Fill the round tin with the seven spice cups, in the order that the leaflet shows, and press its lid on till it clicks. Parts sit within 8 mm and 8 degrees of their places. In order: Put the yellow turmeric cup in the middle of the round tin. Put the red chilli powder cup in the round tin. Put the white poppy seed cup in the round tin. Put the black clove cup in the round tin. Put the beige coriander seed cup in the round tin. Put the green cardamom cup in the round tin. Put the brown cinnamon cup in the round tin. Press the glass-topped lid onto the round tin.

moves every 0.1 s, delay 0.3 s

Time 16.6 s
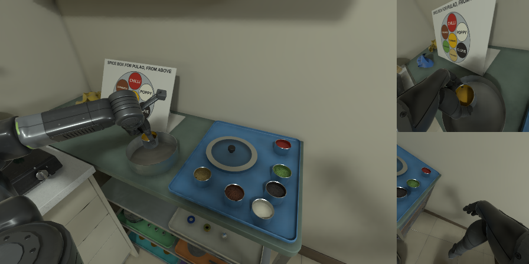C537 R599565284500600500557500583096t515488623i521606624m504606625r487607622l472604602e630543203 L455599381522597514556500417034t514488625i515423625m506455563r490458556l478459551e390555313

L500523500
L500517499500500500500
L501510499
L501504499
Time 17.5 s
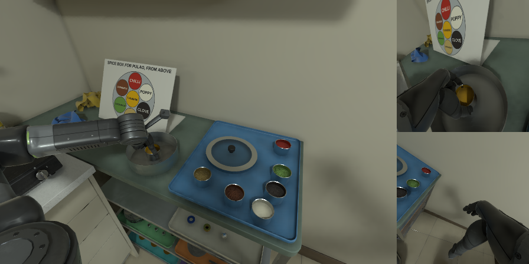C537 R599565284500600500557500583096t515488623i521606624m504606625r487607622l472604602e630543203 L455613380522596514555500417034t515488625i515423625m506455563r490458556l478459551e390555313

Lt500501500i500499500
L501498500t500502500i500499500
L500491500t500502500i500498500
L502482500500501501500t500503500i500498500
L512472500500504501500t500508500i500490500m500501504r500500503l500501502
L525468500500507502500t500509500i500488500m500502507r500501504l501502505
L540476501500510503500t500505500i500491500m500502507r500503505
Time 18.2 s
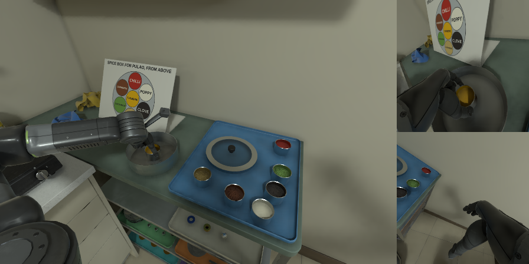C537 R599565284500600500557500583096t515488623i521606624m504606625r487607622l472604602e630543203 L455611380522597514555500417038t515491625i515420625m506455563r490458556l478459551e390555313

L551488503500512503500m500500506r500501505l500501502e528503533
L555496503500514503500m500499504r500500504l500500502
L556497503500514504500m500499503r500499503l500501502
L556499502500513504500r500500502l501501502
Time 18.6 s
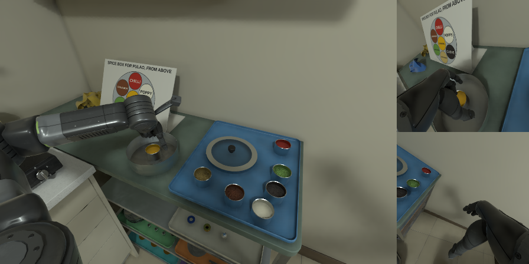C537 R599565284500600500557500582096t515488623i521606624m504606625r487607622l472604602e630543203 L468601380520597512545501411051t515499625i515409625m506457570r490460561l479461556e395556319

L557499502500514503500r500500502l500500502
L556499501500514503500
L556499501500514503500e544499522
L556498502501514503500e545497519
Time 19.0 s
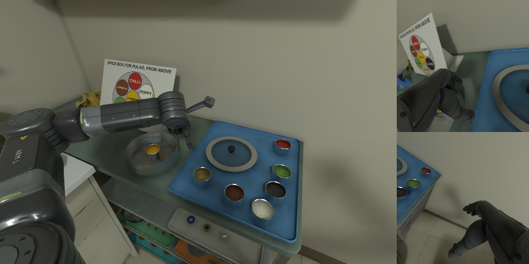C537 R599565284500600500557500582096t515488623i521606624m504606625r487607622l472604602e630543203 L492600381517598507526503403051t514499625i515408625m506456574r490460565l479462558e411558333

L555498502501514503500e544499515
L555499501500513503500e544500512
L555499501500513503500e547499510
L555499501500514503500e547499507
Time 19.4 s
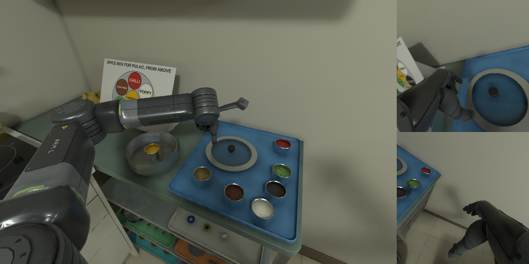C537 R599565284500600500557500582096t515488623i521606624m504606625r487607622l472604602e630543203 L515600382513599504505504400051t514499625i515408625m506456574r490459566l478461559e429558343

L554498501501514503500e548498504
L555498501501514503500e547498500
L554499501500513503500e550499497
L554499501500513503500e552498494
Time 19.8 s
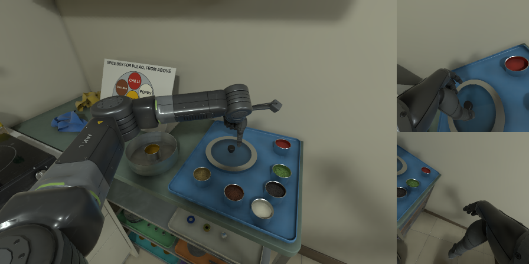C537 R599565284500600500557500582096t515488623i521606624m504606625r487607622l472604602e629543203 L539600383508600501484502401051t514499625i515408625m506456574r490459566l478461559e449558347

L554501501500514503500e551499490
L551505502501513502500
L545509502501511501500
L529515501500508501500
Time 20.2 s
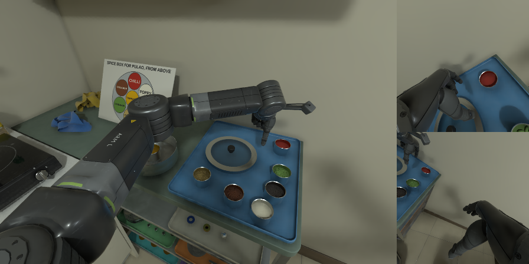C537 R599565283500600500557500582096t515488623i521606624m504606625r487607622l472604602e629543203 L563601383502600500464501407051t514499625i515408625m506456574r490459566l478461559e471556346

L514515501
L502510501501501500500
hold
hold
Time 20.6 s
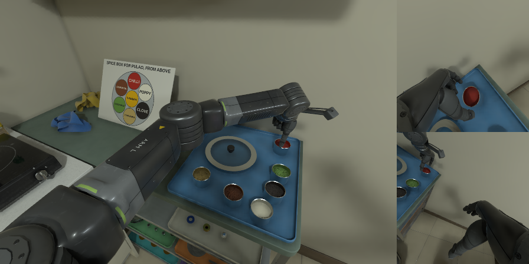C537 R599565283500600500557500582096t515488623i521606624m504606625r487607622l472604602e629543203 L579605384499600499451499413051t515499625i515408625m506456574r490459566l478461559e490558340

L499499500500500499500
hold
Lt500499500i500502500
L498504500t500497500i500504500
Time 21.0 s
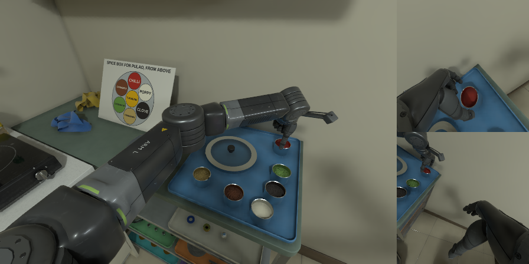C537 R599565283500600500556500583096t515488623i521606624m504606625r487607622l472604602e629543203 L580607384499600500451500413051t515499625i515408625m506456574r490459566l478461559e491559339

L499510499i500504500
L499512499t500497500i500504500
L499510499t500497500i500504500
L499506500t500497500i500505500
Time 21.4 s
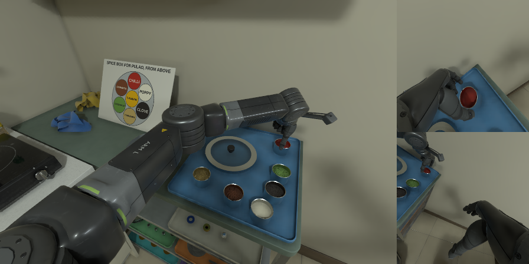C537 R599565283500600500557500583096t515488623i521606624m504606625r487607622l472604602e629543203 L580609384500600500451500413048t515497625i515411625m506456574r490459566l478461559e491560339

L499503500t500497500i500504500
Lt500497500i500505500
Lt500497500i500505500
L498499499t500497500i500505500
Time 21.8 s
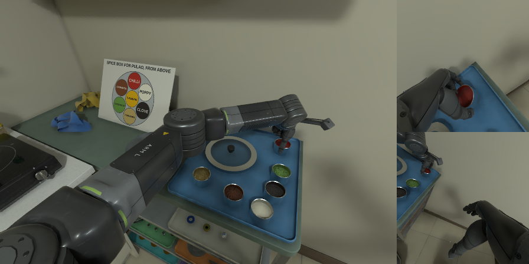C537 R599565283500600500557500583096t515488623i521606624m504606625r487607622l472604602e629543202 L580613384500600500451500413042t515494625i515417625m506456574r490459566l478461559e491562339

Lt500497500i500505500
Lt500496500i500505500
Lt501499500i501503500
Lt501494500i501507499m500500499r500500498l501500499
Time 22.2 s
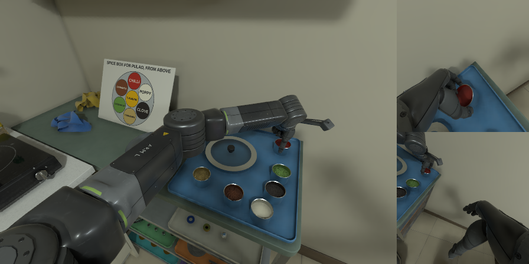C537 R599565283500600500557500583096t515488623i521606624m504606625r487607622l472604602e629543203 L580613384500600500451500413037t515491625i515422626m506456574r490459566l478461559e491563339

L499497500t501490499i501511498m500500497r500500497l501499497
L499490500t500488499i501511498
L498480499t500487499i501512498m500500497r500500497l501500497
L493466499m500500497r500500497l500500498e494481504
L485457500m500500497r500500497l500500498
L470462500m500500497r500500497l500500498
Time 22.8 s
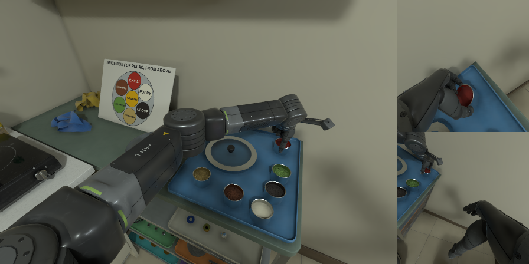C537 R599565283500600500557500583096t515488623i521606624m504606625r487607622l472604602e629543202 L580612384500600500451500413034t515490624i515424625m506456571r490459563l479460557e491562339

L454474501
L444487502499501500500m500500497r500499497l500499498
L442495501e443499511
R499499500 L441500500m500500497e441500506
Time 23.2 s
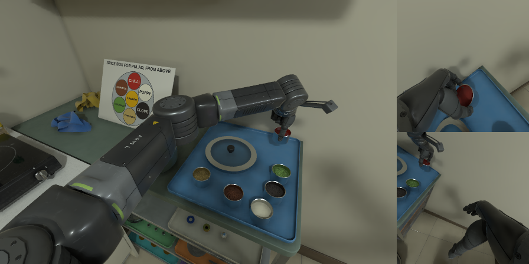C537 R599565283500600500557500583096t515488623i521606624m504606625r487607622l472604602e629543203 L574597384500600501451500413034t515490624i515424625m506456568r490460560l479460554e484555342

L441500500500501500500m500499498r499499499l500499499e443501502
L442499500
L441500500
L442500501499501501500r500499499
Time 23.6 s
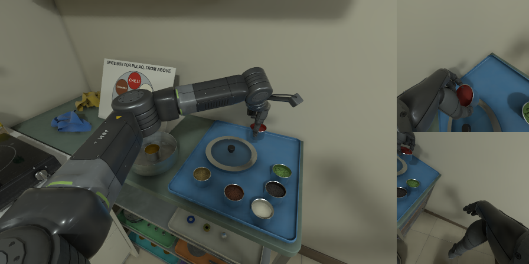C537 R599565283500600500556500583096t515488623i521606624m504606625r487607622l472604602e629543202 L550594384500600500450500413034t515490624i515424625m506456564r490459557l478459552e460554347

L442500501
L442499501
L443499500500501500500
L444499500
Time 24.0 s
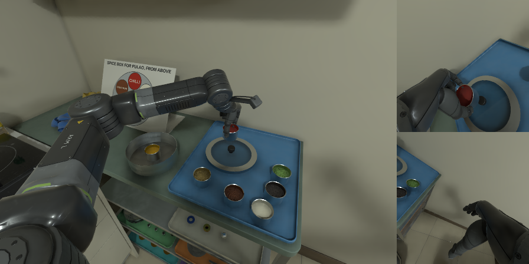C537 R599565284500600500556500583096t515488623i521606624m504606625r487607622l472604602e630543202 L526594385500600501449501414035t515490624i515424625m506455563r490458557l478459551e436556345

L443499500
L443498500
L442498500499501500500
L443499500
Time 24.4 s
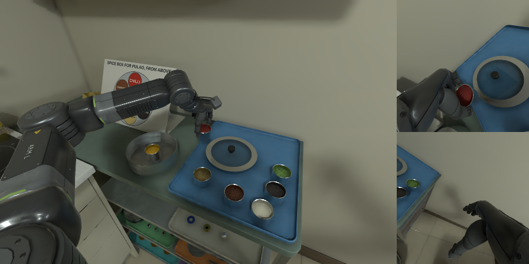C537 R599565284500600500557500583096t515488623i521606624m504606625r487607622l472604602e630543203 L501595386500600501448501415035t515490624i515424625m506455563r490457556l478459551e415556336

L443499500
L443499500
L445499501500501501500
L447501501
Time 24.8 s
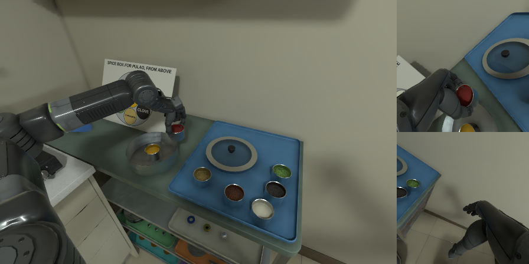C537 R599565284500600500556500583096t515488623i521606624m504606625r487607622l472604602e630543203 L477595386500600500447500415035t515490624i515424625m506455563r490457556l478459551e398556323

L451503500e482499473
L464506500e489502481
L480508500
L492506500
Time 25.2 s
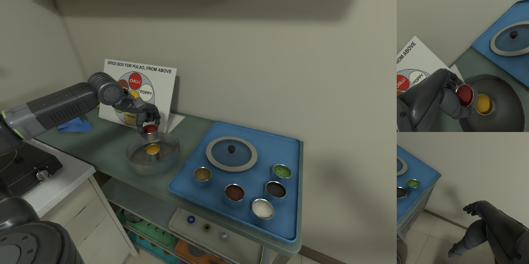C537 R599565284500600500557500583096t515488623i521606624m504606625r487607622l472604602e630543203 L453595387500600500446500416035t515490624i515424625m506455563r490457556l478459551e387554309

L499501500500500500500
hold
hold
L502503499
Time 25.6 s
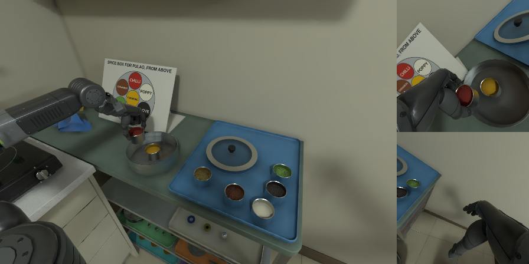C537 R599565284500600500556500583096t515488623i521606624m504606625r487607622l472604602e630543203 L442598387500600500446500416035t515490624i515424625m506455563r490457556l478459551e384554303

L504509499
L504518500
L503524500
L501525500
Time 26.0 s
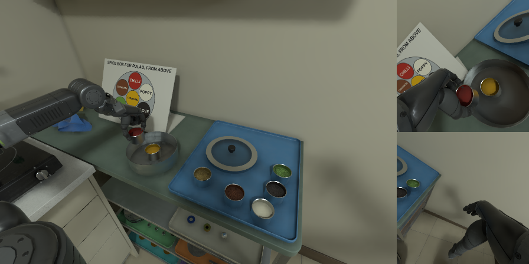C537 R599565284500600500557500582096t515488623i521606624m504606625r487607622l472604602e630543203 L442598387500600500446500416035t515490624i515424625m506455563r490457556l478459551e384554303

L501522499
L501516499
L501510499
L501504500
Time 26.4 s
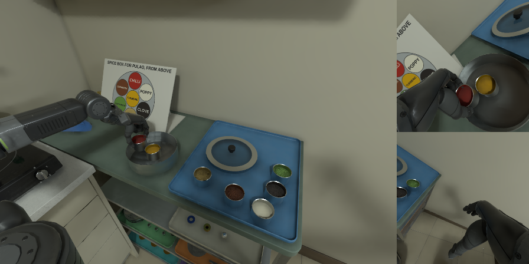C537 R599565284500600500557500583096t515488623i521606624m504606625r487607622l472604602e630543203 L443608387500600500446500416035t515490624i515424625m506455563r490457556l478459551e384554304

hold
hold
Lt500494500i501506500
L501498500t500501500i500501500
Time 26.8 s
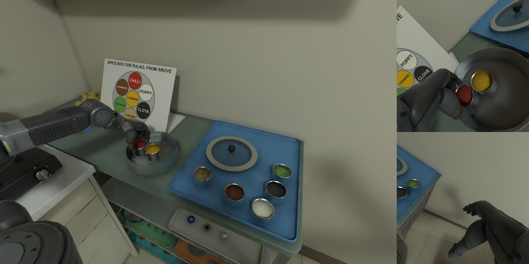C537 R599565284500600500557500583096t515488623i521606624m504606625r487607622l472604602e630543203 L443613387500600500446500416035t515490624i515424625m506455563r490457556l478459551e385554304

Li500499500
L501497500t500501500i500498500
L501490499t500502500i500498500
L502482498500501500500t500503500i500497500
L508472494500503500500t500508500i500489500m500501504r500501502l500501501
L518468488500506500500t500508500i500487500m500501507r500502506l501502505
L530475479500509500500t500504500m500501507r500500505l500501504
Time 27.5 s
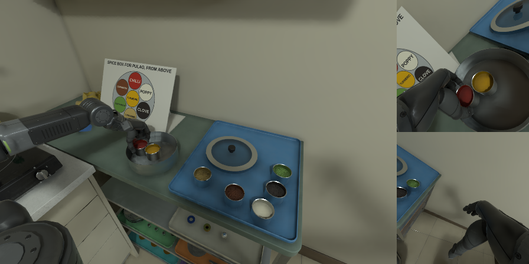C537 R599565284500600500557500583096t515488623i521606624m504606625r487607622l472604602e630543203 L443612387500600500446500416039t515492625i515422625m506455563r490457556l478459551e385553304

L540487473500512500500t501500500m500500506r500501503l500501502
L545495470500513500500t500498500m500500504r500500502l500500502
L547498469500513500500r500500502
L546499469499513500500r500500502
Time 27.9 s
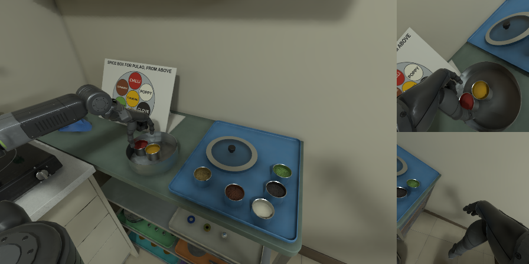C537 R599565284500600500557500583096t515488623i521606624m504606625r487607622l472604602e630543203 L450601382500600500440500420052t515500625i515409626m506456570r490459561l478460555e384553304

L546499469499513500500m500500501r500500502l501500502
L546500469500512500500r500500502
L545500469500512500500r500500502
L545499468500513500500r500501501l500500501
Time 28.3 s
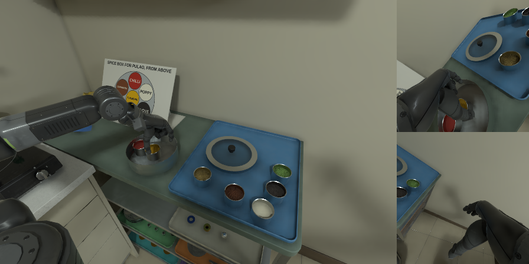C537 R599565284500600500557500582096t515488623i521606624m504606625r487607622l472604602e630543203 L469599369500600500426500433051t515498625i515408625m506457573r490459563l478460557e387554308

L545499469500513500500r500501501e522502527
L546499469500513500500e525500529
L545499470499512500500
L545500469499512500500
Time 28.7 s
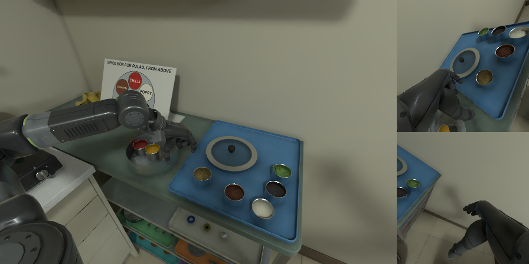C537 R599565284500600500557500582096t515488623i521606624m504606625r487607622l472604602e630543203 L488600356500600500414500448051t515498625i515408625m506457574r490459566l479460559e393555317

L545499469500513499500
L545499469500513499500
L545499468500513500500e545500526
L545500468500513500500e549499524
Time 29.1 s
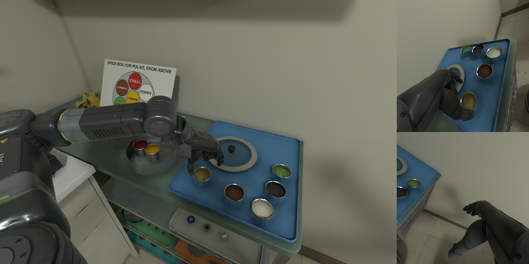C537 R599565284500600500557500582096t515488623i521606624m504606625r487607622l472604602e630543203 L507600343499600500406499465051t515498625i515408625m506457574r490460566l479461559e406556330

L544501469500512499500e551501519
L541506471500511499500e548505515
L535510475500510499500e542506510
L523515483500507500500
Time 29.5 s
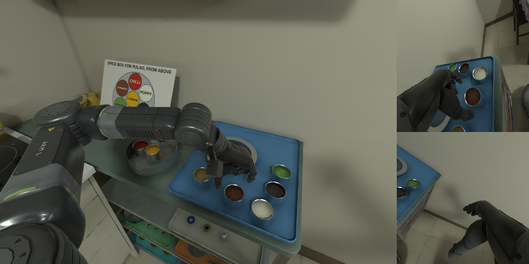C537 R599565284500600500557500582096t515488623i521606624m504606625r487607622l472604602e630543203 L526600329500600500401500484051t515498625i515408625m506457574r490460566l479461559e426557341

L511514492500504500500
L503509497
hold
hold
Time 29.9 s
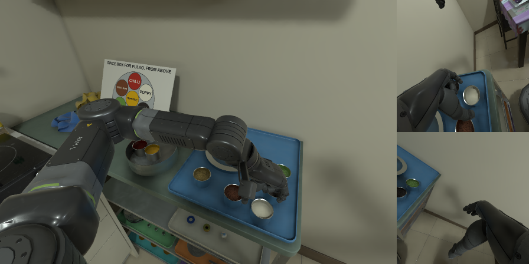C537 R599565284500600500557500582096t515488623i521606624m504606625r487607622l472604602e629543203 L541604319499600500400499498051t515498625i515408625m506457574r490460566l479461559e443559346

hold
hold
hold
L498499500
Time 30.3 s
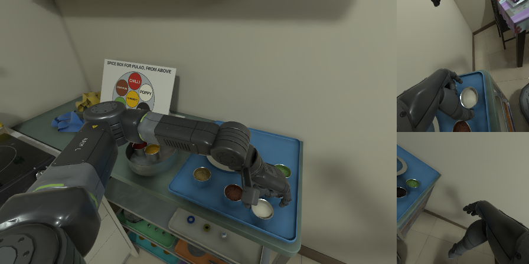C537 R599565284500600500557500583096t515488623i521606624m504606625r487607622l472604602e629543203 L542607318500600500400500499051t515498625i515408625m506457574r490460566l479461559e445561346

hold
hold
hold
L499505499t500496500i500504500
L499511499
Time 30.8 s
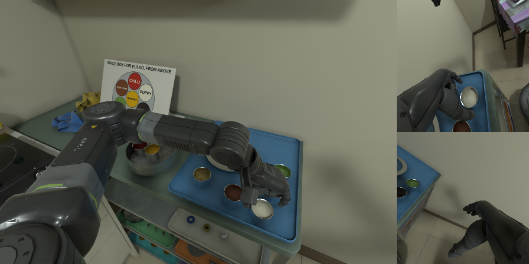C537 R599565284500600500557500583096t515488623i521606624m504606625r487607622l472604602e629543203 L542607318500600500400500499051t515498625i515408625m506457574r490460566l479461559e444561346

L499513499t500496500i500505500
L499511499t500496500i500505500
L499507499i500505500
L499504500t500497500i500505500
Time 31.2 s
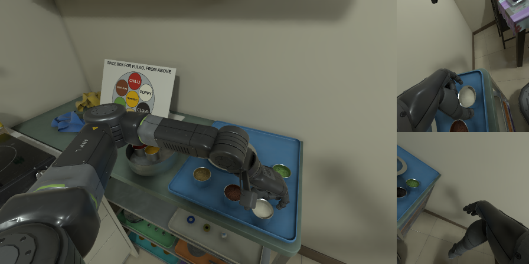C537 R599565284500600500557500583096t515488623i521606624m504606625r487607622l472604602e629543203 L542610318500600500400500499046t515495625i515412625m506457574r490460566l479461559e444562346

Lt500497500i500505500
Lt500497500i500505500
Lt500497500i500505500
Lt500497500i500501500
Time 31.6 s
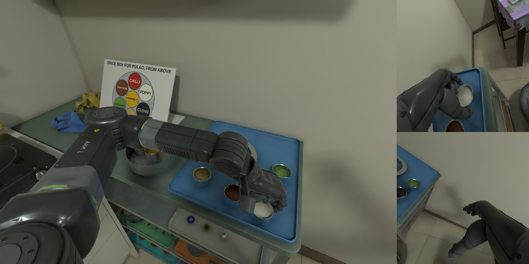C537 R599565284500600500557500582096t515488623i521606624m504606625r487607622l472604602e629543203 L542613318500600500400500499039t515491625i515418625m506457574r490460566l479461559e444564346

Lt500499500i500502500
Lt501494499i501507499m500500498r500500498l500500499
Lt501490499i501511498m500500497r500500497l501500497
L500498499t501489499i501511498m500500497r500500497
L499491499t501487499i501512499m500500497r500500497l501499498
L499482500m500500497r500500497l500500498
L497469502m500500497r500500497l500500498
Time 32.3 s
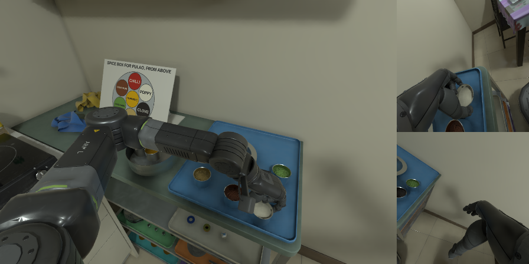C537 R599565284500600500557500583096t515488623i521606624m504606625r487607622l472604602e629543203 L542613318500600500400500499034t515489624i515423625m506456572r490460564l479460558e444564346

L492461505t500488499i501512498m500500497r500500497l500500498
L481463514500501499500
L470472524500502500500m500500497r500499497l500499498e463487492
L463483531500502500500e457492488
